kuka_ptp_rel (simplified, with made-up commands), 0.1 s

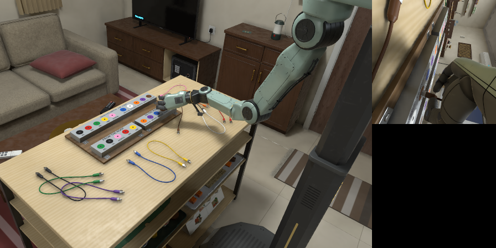R joints 17 15 64 72 -45 -153, 745 -48 74, 86 -16 -49, 22 97 7, 6, tips 23 39 129, 24 74 131, 8 52 82, -14 49 74. Torso joints 763. Base. Camera -179 964 931, 49 -65 -58, -76 -64 9

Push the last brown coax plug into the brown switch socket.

PTP_REL {A1 0.02, A2 -1.90, A3 3.35, A4 -1.31, A5 -0.51, A6 1.87}
GRIP(7.0)
SET_middle({middle_x -1.0, middle_y -0.3, middle_z 2.7})
SET_ring({ring_x 0.0, ring_y -1.0, ring_z 2.5})
